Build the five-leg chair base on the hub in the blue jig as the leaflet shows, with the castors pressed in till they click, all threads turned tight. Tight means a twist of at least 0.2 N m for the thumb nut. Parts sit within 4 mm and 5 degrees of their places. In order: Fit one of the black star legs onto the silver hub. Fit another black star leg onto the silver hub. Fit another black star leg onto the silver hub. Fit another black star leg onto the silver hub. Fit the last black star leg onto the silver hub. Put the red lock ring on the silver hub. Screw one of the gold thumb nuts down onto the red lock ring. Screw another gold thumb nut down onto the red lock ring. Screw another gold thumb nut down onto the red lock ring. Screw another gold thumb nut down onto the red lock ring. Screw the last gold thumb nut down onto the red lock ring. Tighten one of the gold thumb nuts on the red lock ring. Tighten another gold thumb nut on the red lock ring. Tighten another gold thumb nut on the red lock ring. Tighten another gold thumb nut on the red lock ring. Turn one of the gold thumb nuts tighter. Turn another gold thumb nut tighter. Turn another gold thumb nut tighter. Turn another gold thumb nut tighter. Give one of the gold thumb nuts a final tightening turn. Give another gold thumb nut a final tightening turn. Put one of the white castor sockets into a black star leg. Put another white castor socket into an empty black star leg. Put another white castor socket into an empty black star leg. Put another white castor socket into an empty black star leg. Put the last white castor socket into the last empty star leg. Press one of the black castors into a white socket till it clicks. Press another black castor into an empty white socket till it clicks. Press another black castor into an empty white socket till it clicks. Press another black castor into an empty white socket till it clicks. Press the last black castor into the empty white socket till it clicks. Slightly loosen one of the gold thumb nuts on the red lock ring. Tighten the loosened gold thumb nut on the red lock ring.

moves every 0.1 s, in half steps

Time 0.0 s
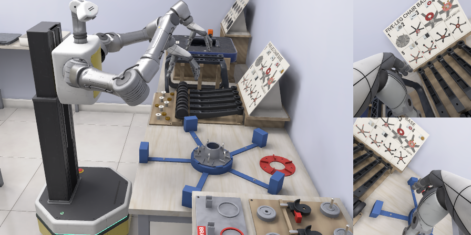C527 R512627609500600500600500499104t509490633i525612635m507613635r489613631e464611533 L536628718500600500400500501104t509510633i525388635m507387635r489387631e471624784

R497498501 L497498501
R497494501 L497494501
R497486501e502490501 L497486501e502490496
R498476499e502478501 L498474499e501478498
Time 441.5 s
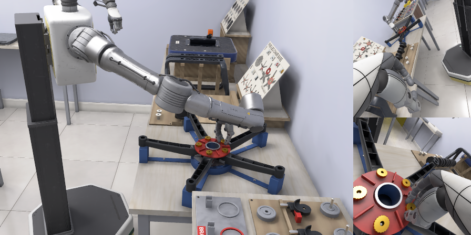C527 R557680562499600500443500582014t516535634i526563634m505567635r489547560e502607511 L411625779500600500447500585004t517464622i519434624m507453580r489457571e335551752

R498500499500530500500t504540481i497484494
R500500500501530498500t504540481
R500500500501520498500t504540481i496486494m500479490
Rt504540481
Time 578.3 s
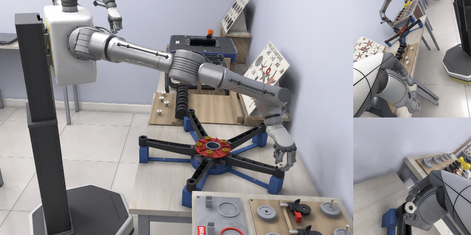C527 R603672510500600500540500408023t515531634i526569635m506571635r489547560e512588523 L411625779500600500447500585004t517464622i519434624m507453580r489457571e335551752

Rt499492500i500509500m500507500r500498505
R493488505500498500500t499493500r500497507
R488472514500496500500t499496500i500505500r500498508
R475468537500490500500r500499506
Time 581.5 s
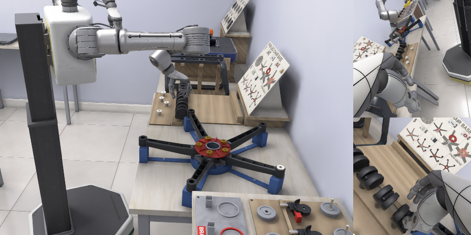C527 R508667648500600499595500530038t514523634i526578635m506578635r489544571e522578570 L411625779500600500447500585004t517464622i519434624m507453580r489457571e335551752

R399500543502474501500
R403510536502478501500
R416528529500480500500
R437546520499486502500
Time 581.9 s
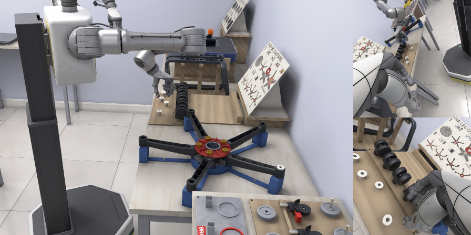C527 R490670655501600500590500544038t514523634i526578635m506578635r489544571e520583585 L411625779500600500447500585004t517464622i519434624m507453580r489457571e335551752

R464558512501492503500
R485556503502496501500
R495546497
R497528496
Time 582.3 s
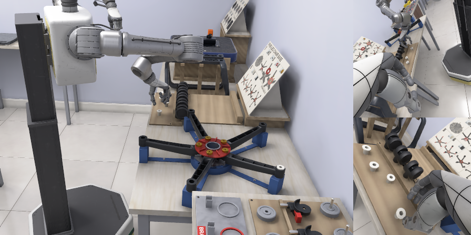C527 R486683657500600500588500547038t514523634i526578635m506578635r489544571e518592590 L411625779500600500447500585004t517464622i519434624m507453580r489457571e335551752

hold
hold
hold
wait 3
R500498496
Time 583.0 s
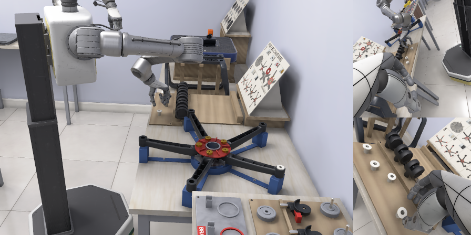C527 R485683657500600500588500547038t514523634i526578635m506578635r489544571e518593590 L411625779500600500447500585004t517464622i519434624m507453580r489457571e335551752

hold
hold
hold
R499516497
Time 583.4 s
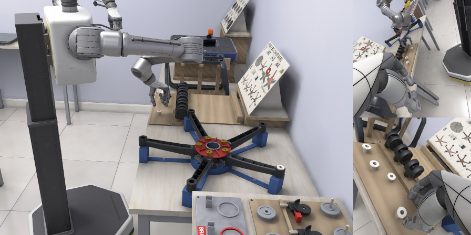C527 R486683657500600500588500547038t514523634i526578635m506578635r489544571e518593590 L411625779500600500447500585004t517464622i519434624m507453580r489457571e335551752

R501532498
R501536498
R499532497
R499526497
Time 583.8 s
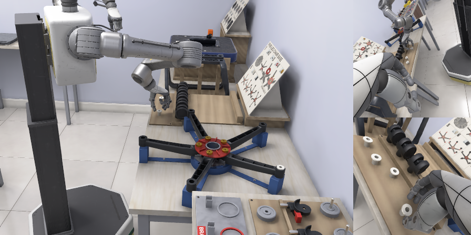C527 R486691657500600500588500547038t514523634i526578635m506578635r489544571e517598590 L411625779500600500447500585004t517464622i519434624m507453580r489457571e335551752

R497522496
R499512497
hold
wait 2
Rt500503500i500498500m501497500
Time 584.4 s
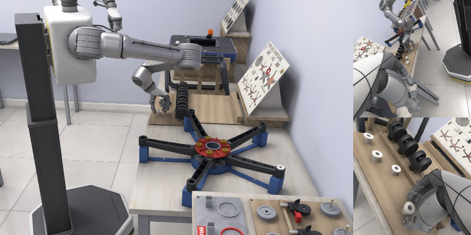C527 R486693657500600500588500547038t514523634i526578635m506578635r489544571e516600590 L411625779500600500447500585004t517464622i519434624m507453580r489457571e335551752

Rt501504500i500496500m501495500
hold
Rt501504500i500496500m500495500
Ri500497500m500495500
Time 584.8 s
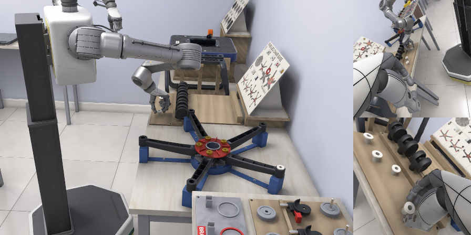C527 R486693657500600500588500547029t515527634i526573635m507572635r489544571e517600590 L411625779500600500447500585004t517464622i519434624m507453580r489457571e335551752

Rt500503500i500497500m500495500
Rt500503500i500497500m500495500
Rt501503501i500497501m500495500
Rt500499500i500497500m500500499
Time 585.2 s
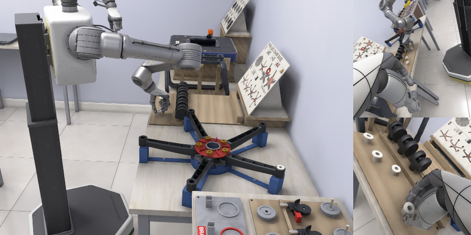C527 R486693657500600500588500547023t515530634i526570635m507568636r489544571e517600590 L411625779500600500447500585004t517464622i519434624m507453580r489457571e335551752

Ri499496500m500500499
Ri499494500
Rt500502500i499500500
Rt501512498i499498499m499496499r500500499
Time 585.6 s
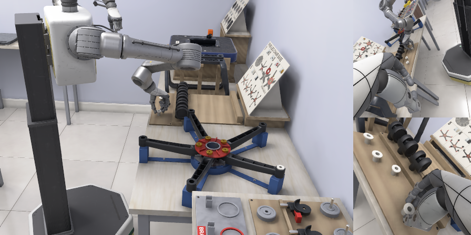C527 R486693657500600500588500547023t515527634i526566636m507568635r489544571e517600590 L411625779500600500447500585004t517464622i519434624m507453580r489457571e335551752

Rt502518496i499496498m499494498r500500497
R499486497t501513497m499495498
R499466497t501513496i499492497m500493497r500500497
R499440497t501514496i499491497m500492497r500500497
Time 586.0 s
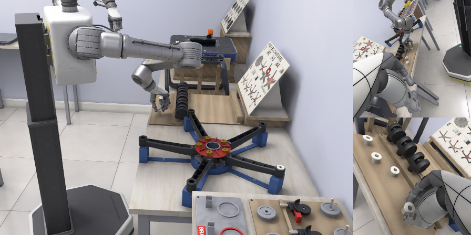C527 R486691657500600500588500547020t515532634i525568636m506567635r489544568e517598590 L411625779500600500447500585004t517464622i519434624m507453580r489457571e335551752

R496416498t501516495i499491497m500492497r500500497
R499402497t501517495m500492497r500500497
R503400495t501520494i498490497m500491496r500501497
R517412477500504500500t501522493i498489497m500490496r500501497
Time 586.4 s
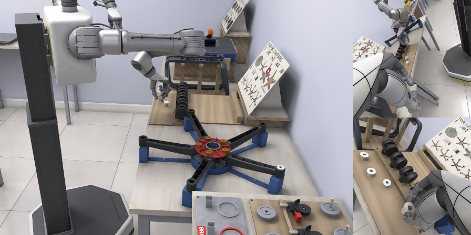C527 R486671657500600500588500547019t515532634i526567635m507567635r489544564e519583588 L411625779500600500447500585004t517464622i519434624m507453580r489457571e335551752

R538432452499510502500t501523492i498488496m499489495r500501497
R556458431501514503500t501523492r500501498
R567482416501516503500t501523492
R570496411500516504500t501522492m500491496r500502499
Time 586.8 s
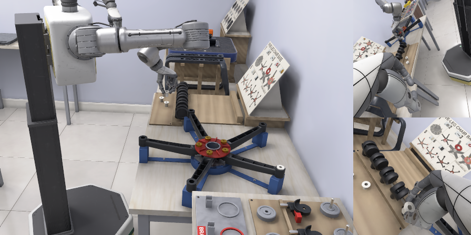C527 R497661644499600501592501539017t516533634i526567635m506565634r489545561e521574570 L411625779500600500447500585004t517464622i519434624m507453580r489457571e335551752

R572500412498516504500t500522492i497487495
R571498413499516502500t500522492
R571498413501518503500t500522492
R572498412501518503500t500522493
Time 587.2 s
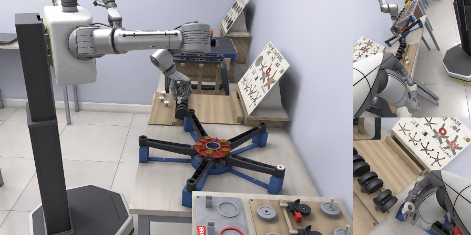C527 R513661625496600501596503528017t516533633i526567635m506565634r489547560e519570545 L411625779500600500447500585004t517464622i519434624m507453580r489457571e335551752

R570500411500518500500t500522493
R566498409502518501500t500522493e467480411
R561498406501518503500t500522493e463478414
R554498402501518503500t499522493m501491497e458484418
